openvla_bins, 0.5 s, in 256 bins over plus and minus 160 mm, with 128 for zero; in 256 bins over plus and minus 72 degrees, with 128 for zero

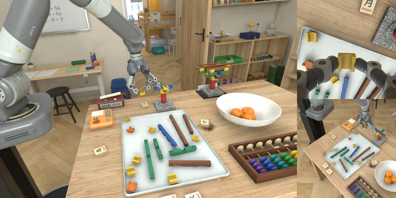R -41 -48 948, 11 88 47, 87 -31 38, 24, tips 0 -25 175, 30 104 173, 0 22 178, -30 98 175. Base. Camera 552, -7 -89 -45

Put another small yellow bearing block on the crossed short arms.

184 61 179 130 148 138 15 128 128 128 128 128 128 128 128 128 128 125 129 128 128 128
